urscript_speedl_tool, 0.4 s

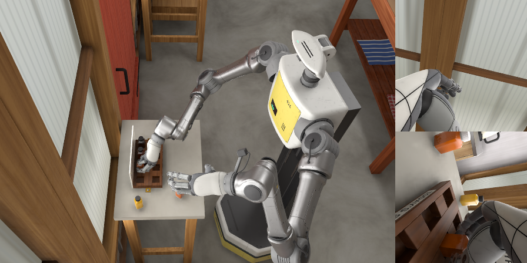R -185 1584 885, -66 75 -4, 6 0 -100, 26, tips 15 30 134, 25 72 135, 6 71 135, -11 47 60. L 30 1030 559, -38 66 65, 90 9 42, 104, tips 9 10 133, 25 -112 135, 7 -113 135, -11 -113 131. Camera 1640, 4 82 56, 100 -5 0

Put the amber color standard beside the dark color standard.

speedl(in_tool([-0.002, -0.001, -0.001, 0.00, 0.00, 0.00]), a=5) # right
rq_move(185) # right
set_thumb([-0.003, -0.070, 0.022]) # right
set_index([0.004, 0.039, 0.012]) # right
set_middle([0.000, 0.042, 0.015]) # right
set_ring([0.000, 0.000, 0.000]) # right
speedl(in_tool([0.000, 0.000, 0.000, 0.00, 0.00, 0.00]), a=5) # left
rq_move(0) # left
set_thumb([0.000, 0.000, 0.000]) # left
set_index([0.000, 0.000, 0.000]) # left
set_middle([0.000, 0.000, 0.000]) # left
set_ring([0.000, 0.000, 0.000]) # left
